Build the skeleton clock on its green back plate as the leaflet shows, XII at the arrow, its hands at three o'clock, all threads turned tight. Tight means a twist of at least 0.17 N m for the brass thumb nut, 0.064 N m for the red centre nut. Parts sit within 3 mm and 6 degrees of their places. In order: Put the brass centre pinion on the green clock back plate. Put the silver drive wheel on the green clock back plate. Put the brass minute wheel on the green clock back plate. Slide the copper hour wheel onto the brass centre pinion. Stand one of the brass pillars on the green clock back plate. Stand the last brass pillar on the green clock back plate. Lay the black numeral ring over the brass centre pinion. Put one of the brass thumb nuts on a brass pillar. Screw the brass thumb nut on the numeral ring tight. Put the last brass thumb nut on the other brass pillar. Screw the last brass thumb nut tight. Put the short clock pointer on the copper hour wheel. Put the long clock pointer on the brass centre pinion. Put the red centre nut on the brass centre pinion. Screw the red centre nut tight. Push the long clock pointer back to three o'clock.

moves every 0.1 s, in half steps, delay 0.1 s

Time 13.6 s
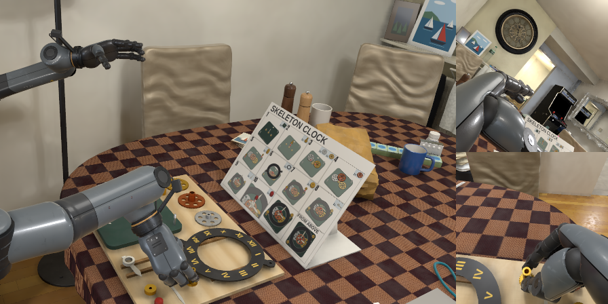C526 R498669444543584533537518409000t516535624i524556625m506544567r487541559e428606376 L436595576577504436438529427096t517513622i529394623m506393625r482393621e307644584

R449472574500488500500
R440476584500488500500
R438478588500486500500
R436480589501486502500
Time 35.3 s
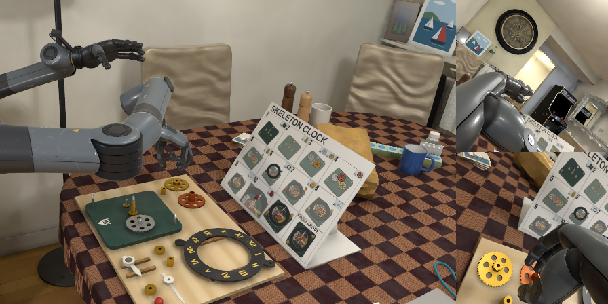C526 R476659544496600503596503527027t517525623i525569625m506569625r487540567e460602444 L436595576577504436438529427096t517513622i529394623m506393625r482393621e307644584

R514558543502486499500
R508550525502490499500
R504534511
R501520502
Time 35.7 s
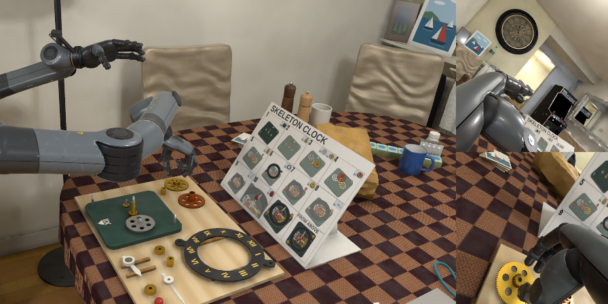C526 R479670553496600503593503536027t517525623i525569625m506569625r487540567e459608453 L436595576577504436438529427096t517513622i529394623m506393625r482393621e307644584

R501510497
R499504498
hold
hold
R500504500
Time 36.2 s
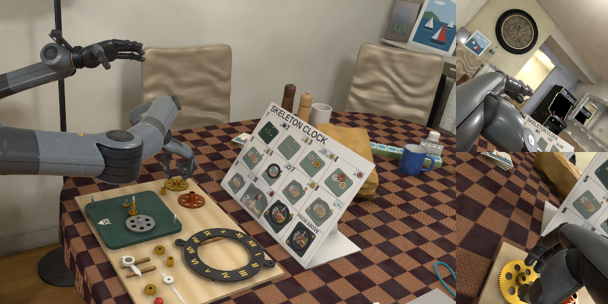C526 R479672553496600504593502536027t517525623i525569625m506569625r487540567e459609453 L436595576577504436438529427096t517513622i529394623m506393625r482393621e307644584

R500510500
R500518500
R500522500
R500518500
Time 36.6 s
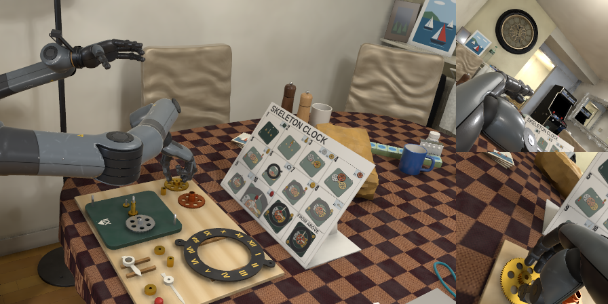C526 R479674553496600503593502536027t517525623i525569625m506569625r487540567e459610453 L436595576577504436438529427096t517513622i529394623m506393625r482393621e307644584

R498510501
R498504501
hold
R500502500501500502500
Ri500500499
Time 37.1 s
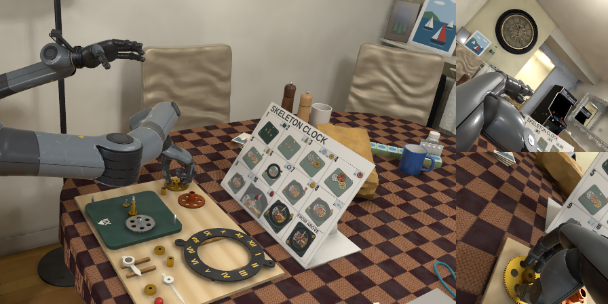C526 R479676553496600504593502536027t517525623i525569625m506568625r487540567e458611454 L436595576577504436438529427096t517513622i529394623m506393625r482393621e307644584

Rm500501500
Rt500503500i500496500m500498500
Rt500505500m500496500
R500500500i500496500
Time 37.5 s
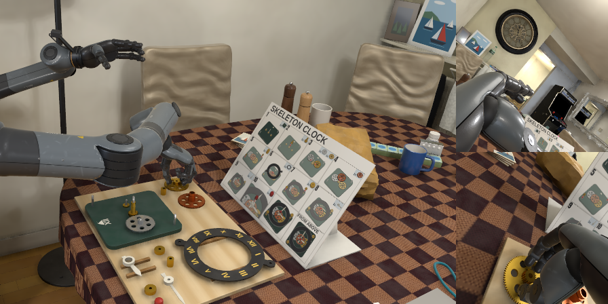C526 R479676553496600504593503536025t517526623i525567625m506568624r487540567e458611453 L436595576577504436438529427096t517513622i529394623m506393625r482393621e307644584

Rt500504500i499495500m500496500
Rt500504500i499495500m500496500
Ri500495500m500496500
Rt500504500i499494500m500496500
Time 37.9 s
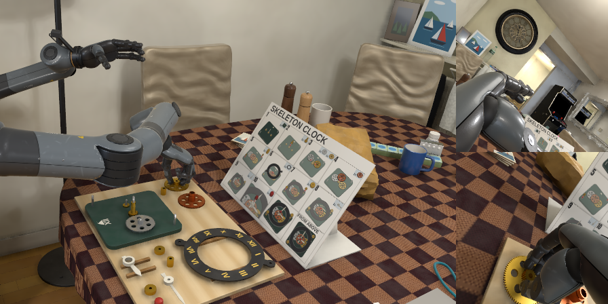C526 R479676553496600504593503536014t517532623i525561625m506562624r487540567e458611453 L436595576577504436438529427096t517513622i529394623m506393625r482393621e307644584

Rt500504500i499494500m500496500
Rt500501500i500498499m500499500
Rt501505498i500497498m500499499r500500499
Rt501509497i500496498m500497498r500500497
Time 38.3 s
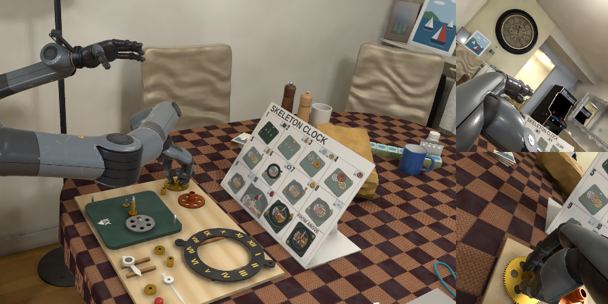C526 R479676553496600504593503536011t517532624i525559625m506560625r487540567e458611453 L436595576577504436438529427096t517513622i529394623m506393625r482393621e307644584

Rt501510497i500495498m500496498
Rt501510497i500494498r500500497
Rr500500497
Rr500500497
Rr500500497
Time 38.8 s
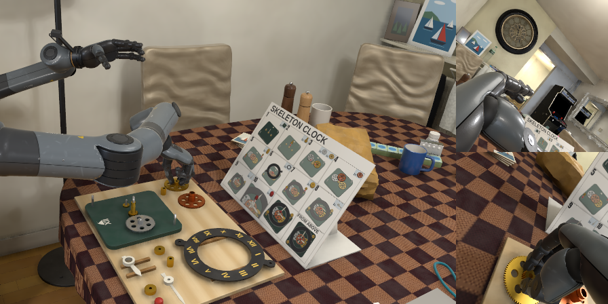C526 R479676553496600504593503536009t517534623i525559625m506560624r487540563e458611453 L436595576577504436438529427096t517513622i529394623m506393625r482393621e307644584

hold
Rr500501497
hold
hold
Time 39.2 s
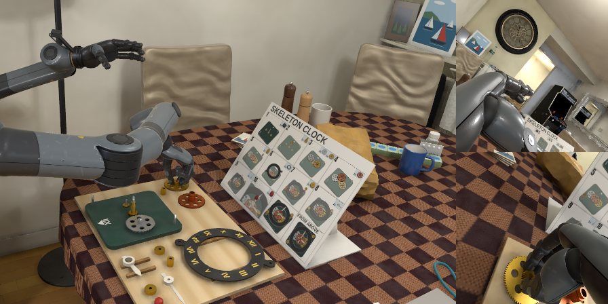C526 R479676553496600504593503536009t517534623i525559625m506560624r487541559e458611453 L436595576577504436438529427096t517513622i529394623m506393625r482393621e307644584

Rr500501498
hold
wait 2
R500496500
R500492500
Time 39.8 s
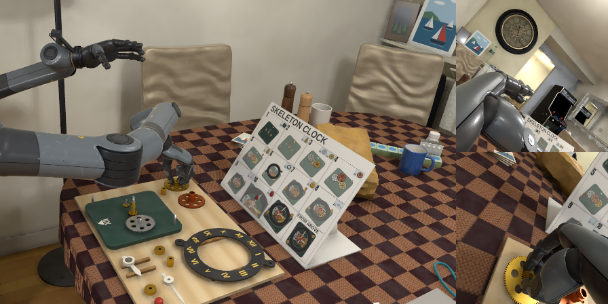C526 R479676553496600504593503536009t517534623i525559625m506560624r487542556e458611453 L436595576577504436438529427096t517513622i529394623m506393625r482393621e307644584

R499484498
R497472495
R491462489
R479456473500498500500
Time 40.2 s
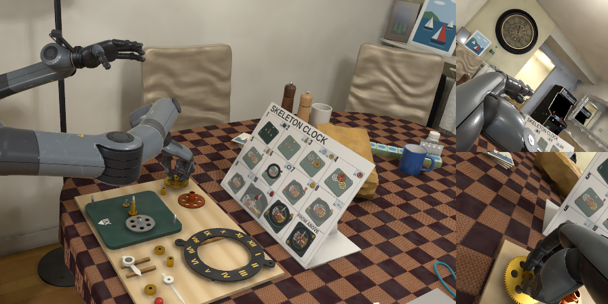C526 R478672552496600504593503536009t516534623i525559625m506560624r487542556e459610453 L436595576577504436438529427096t517513622i529394623m506393625r482393621e307644584

R466456457500494500500
R455464439500492500500
R444476424498492501500
R436488415498490501500
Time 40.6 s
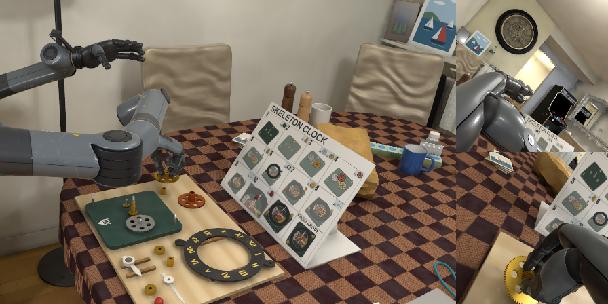C526 R470664542496600504592502540009t516534623i525559625m506560624r487542556e460605443 L436595576577503436438529427096t517513622i529394623m506393625r482393621e307644584

R435496413498490501500
R436504415498490501500
R438508418498490501500
R449510433498492501500
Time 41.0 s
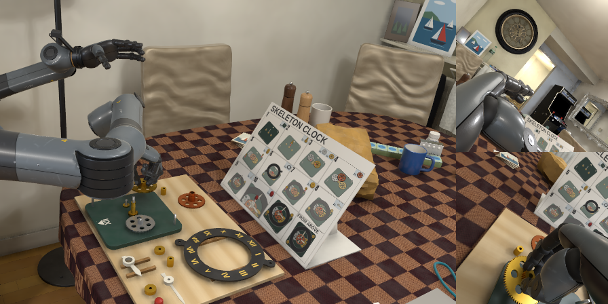C526 R457663523497600504588501547009t516534623i525559625m506560624r487542556e460601426 L436595576577504436438529427096t517513622i529394623m506393625r482393621e307644584

R462512448
R477514469499496503500
R489512485
R497506495498500501500
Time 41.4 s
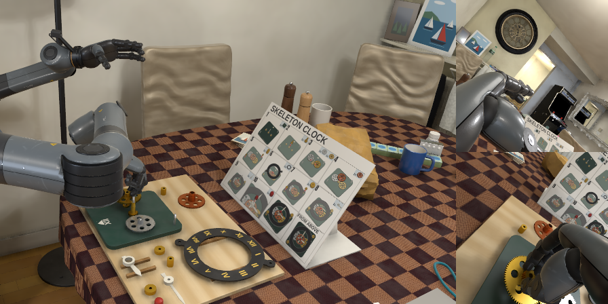C526 R450666514496600504586502550009t516534623i525559625m506560624r487542556e457599416 L436595576577504436438529427096t517513622i529394623m506393625r482393621e307644584

hold
hold
R498500501
R498502501499500498500
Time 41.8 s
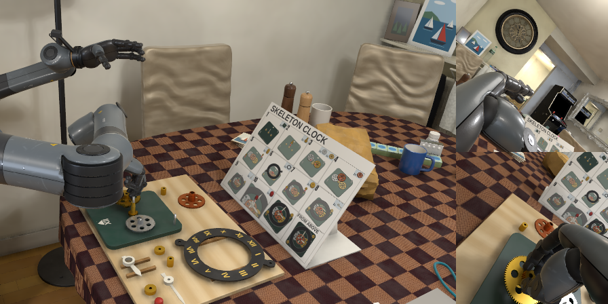C526 R449667513496600503587502550009t516534623i525559625m506560624r487542556e457599416 L436595576577504436438529427096t517513622i529394623m506393625r482393621e307644584

R500506500
R500508500501500497500
R498508501
R497506499
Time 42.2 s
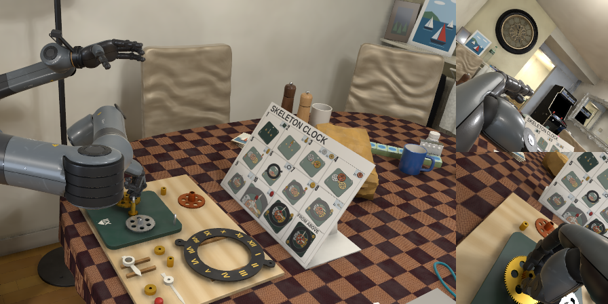C526 R449668514497600503587501550009t516534623i525559625m506560624r487542556e457600416 L436595576577504436438529427096t517513622i529394623m506393625r482393621e307644584

R500506500
R500504500
hold
hold
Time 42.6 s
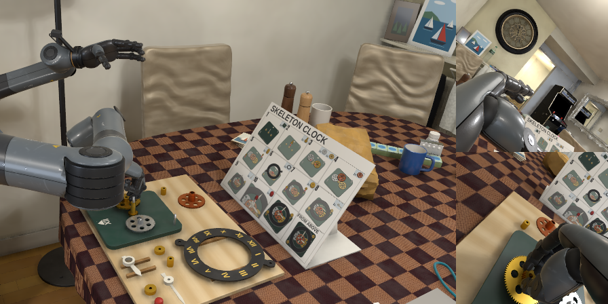C526 R449669513497600503587501550009t516534623i525559625m506560624r487542556e457600417 L436595576577504436438529427096t517513622i529394623m506393625r482393621e307644584

hold
R500500500
R500504500
R500508500
R500510500
R500508500
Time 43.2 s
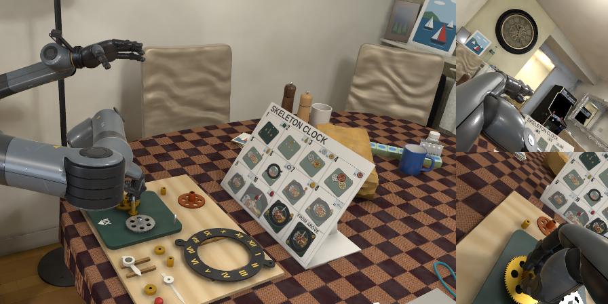C526 R449670514497600503587501550009t516534623i525559625m506560624r487542556e458601417 L436595576577504436438529427096t517513622i529394623m506393625r482393621e307644584

R499504498
hold
hold
hold
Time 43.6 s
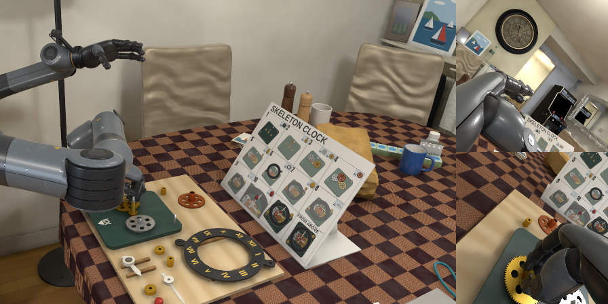C526 R449672513497600503587501550009t516534623i525559625m506560624r487542556e458601417 L436595576577504436438529427096t517513622i529394623m506393625r482393621e307644584

R500500500t501504499i500497499m500498499
Rt499500500i500499500m500499500
Rt500499500i500501500m500501500
Rt500499500i500502500m500502500
Rt500498500i500503500m500503500
Rt500497500i500503500m500503500
Rt501492500i501508500m500507500r500499504
Rt501491500m500505500r500499505
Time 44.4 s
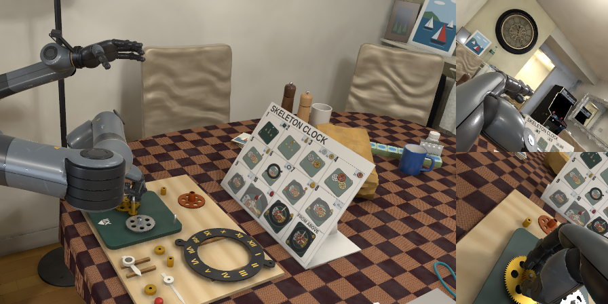C526 R449672513497600503587501550015t516531623i525562625m506563624r487542556e458601417 L436595576577504436438529427096t517513622i529394623m506393625r482393621e307644584

Rt501491500m500504500r500500506
Rr500499506
Rt500500501r500499505
Rt500503500
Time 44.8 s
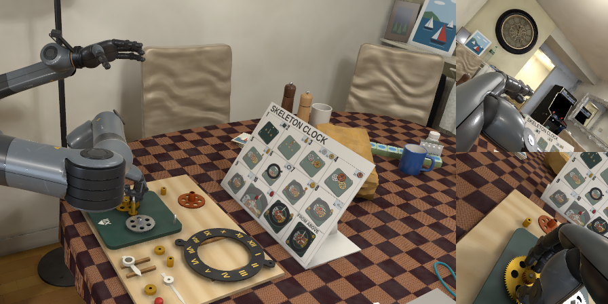C526 R449672513497600503587501550031t517521623i526569625m506568624r487541563e458601417 L436595576577504436438529427096t517513622i529394623m506393625r482393621e307644584

Rt500502500i500499500r500500502
Rt500506499i500497500m500498500r500501500
Rt500502500i500499500m500500501r500500501
Ri500501500
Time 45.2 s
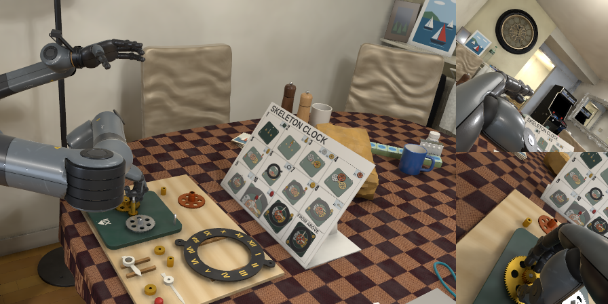C526 R449672513497600503587501550026t517525623i525567625m506568624r487541566e458601417 L436595576577504436438529427096t517513622i529394623m506393625r482393621e307644584

Rm500501500
R503496501t500498500i500503500m500503500
R505490501i500502500m500504500
R516480507501504502500m500502500
R531470514501510502500
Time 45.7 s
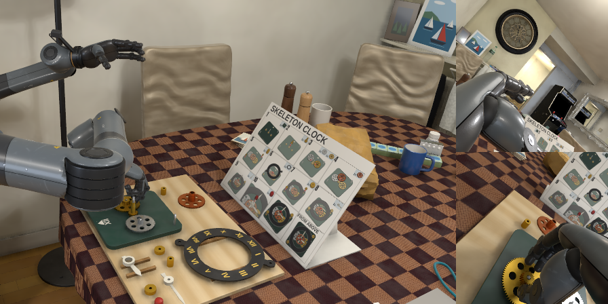C526 R450670514497600503587501549030t517524623i526570625m506571625r487540567e458601417 L436595576577504436438529427096t517513622i529394623m506393625r482393621e307644584

R554464524500516500500
R574468535500520500500
R589478541500524500500
R598488544500524500500
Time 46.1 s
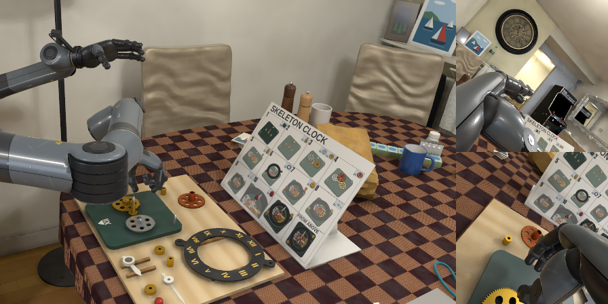C526 R463663520497600504593502538031t517524623i526570625m506571625r487540567e458600420 L436595576577504436438529427096t517513622i529394623m506393625r482393621e307644584

R596500545500524500500
R594510542500524500500
R581518536500522500500
R564524530502518499500
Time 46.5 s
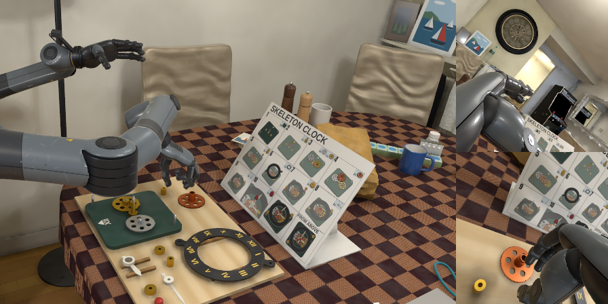C526 R484664529496600503598503520031t517524623i526570625m506571625r487540567e460603432 L436595576577504436438529427096t517513622i529394623m506393625r482393621e307644584

R543524519501512497500
R524520509501506497500
R508510502
R500504500
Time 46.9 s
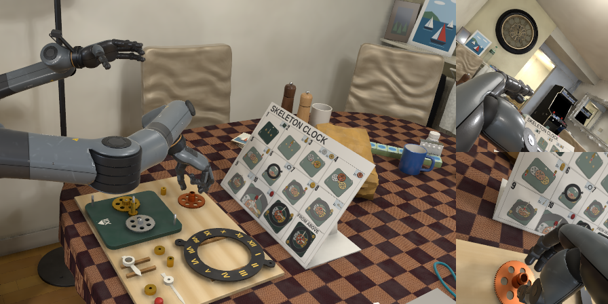C526 R492669533496600504599503513031t517524623i526570625m506571625r487540567e461606439 L436595576577504436438529427096t517513622i529394623m506393625r482393621e307644584

hold
hold
hold
R500504500
R500510500
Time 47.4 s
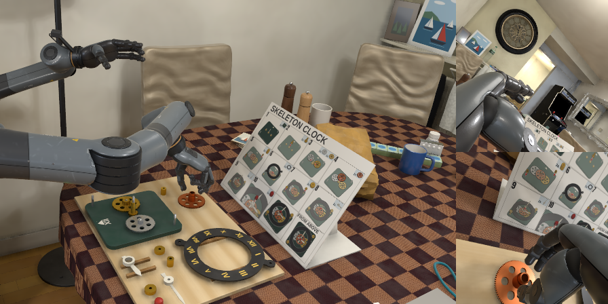C526 R492669533497600504599503513031t517524623i526570625m506571625r487540567e461606439 L436595576577504436438529427096t517513622i529394623m506393625r482393621e307644584

R500516500
R500520500
R500522500
R498520501
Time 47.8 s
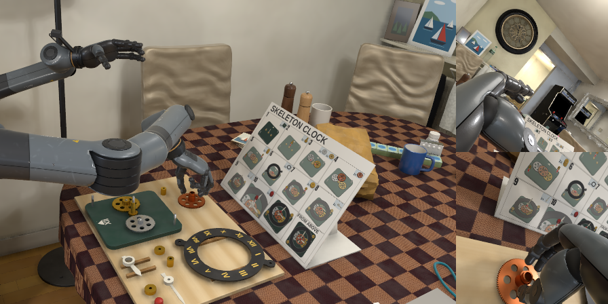C526 R492672533497600504599503513031t517524623i526570625m506571625r487540567e460607439 L436595576577504436438529427096t517513622i529394623m506393625r482393621e307644584

R498514501
R500508500
hold
R500502500
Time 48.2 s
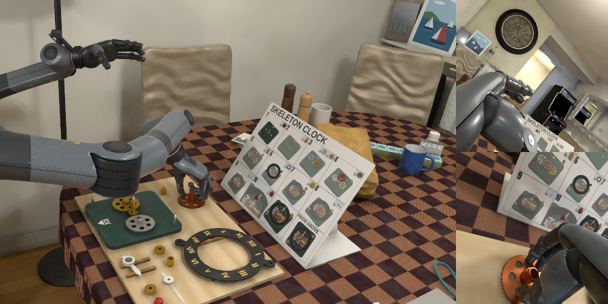C526 R492676533497600504599503513031t517524623i526570625m506571625r487540567e460609440 L436595576577504436438529427096t517513622i529394623m506393625r482393621e307644584

hold
R500500500
Rt500502500i500497500m500497500
Rt500505500i500495500m500495500
Ri500495500m500495500
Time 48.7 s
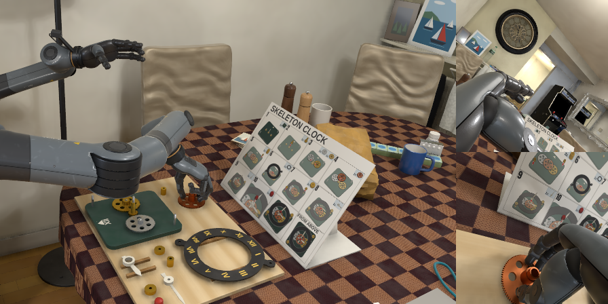C526 R492676533497600504599503513030t517524623i526570625m506570625r487540567e460609440 L436595576577504436438529427096t517513622i529394623m506393625r482393621e307644584

Rt500504500i499495500m500495500
Rt500503500i499495500m500495500
Rt500503500i499495500m500495500
Rt500503500i499494500m500495500
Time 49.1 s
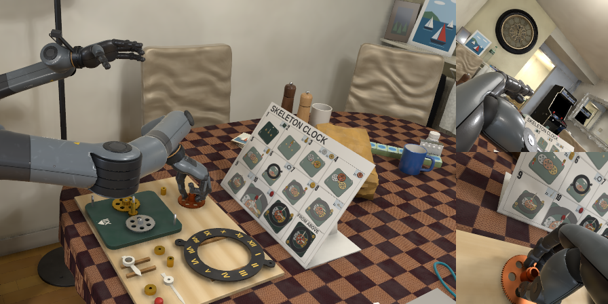C526 R492676533497600504599503513018t517529623i525564625m506564625r487540567e460609440 L436595576577504436438529427096t517513622i529394623m506393625r482393621e307644584

Rt500504500i500500499m500495500
Rt500501500i500498499m500499499
Rt500505499i500496499m500498499r500500498
Rt501507498i500494499m500497498r500500497
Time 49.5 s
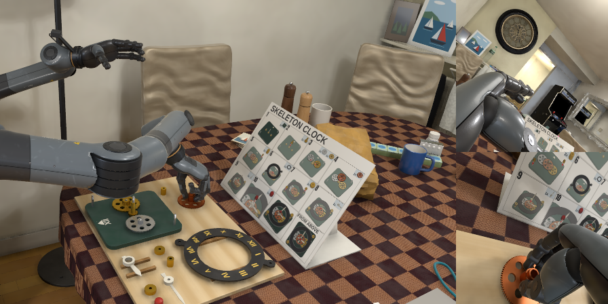C526 R492676533497600504599503513015t517530624i525562625m506561625r487540567e460609440 L436595576577504436438529427096t517513622i529394623m506393625r482393621e307644584

hold
Rt501507498m500496498r500500497
Ri500495499r500500497
Rm500496499r500500497
R500498500t501507498r500500497
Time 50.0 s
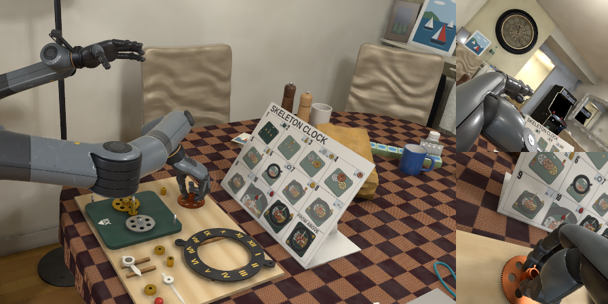C526 R492676533497600504599503513013t517531623i525560625m506560624r487540563e460609440 L436595576577504436438529427096t517513622i529394623m506393625r482393621e307644584

R500496500
R500490500r500500497
R496482498
R487474489
